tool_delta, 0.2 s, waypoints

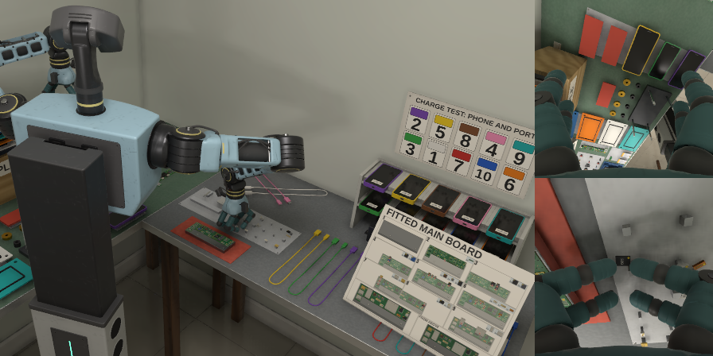R -21 1129 1449, 6 100 -6, 69 0 72, 10, tips 19 -14 109, 19 13 109, -19 13 109, -19 -13 109. L -595 805 1637, 0 100 0, 97 0 -25, 112, tips 19 66 131, 19 -66 131, -19 -66 131, -19 66 131. Base. Camera 1982, 4 53 84, 100 -7 0

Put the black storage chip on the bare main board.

R500500507500500500499t500500500i500500500m500500499r500500500 L500500500 B500500500
